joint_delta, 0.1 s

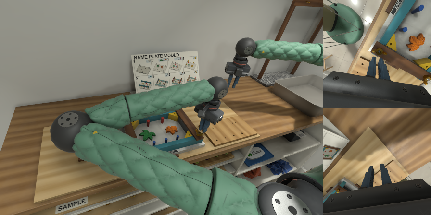R joints 112 43 -98 113 -73 90 -82, 683 -126 181, 0 0 -100, -47 -88 0, 19. L joints 94 51 -82 139 100 -95 19, 491 145 103, 0 0 -100, 94 34 0, 8. Torso joints 483. Camera 26 570 647, 73 -33 -60, -35 -93 9

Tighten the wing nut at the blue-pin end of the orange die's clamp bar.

L500500500500500500500492
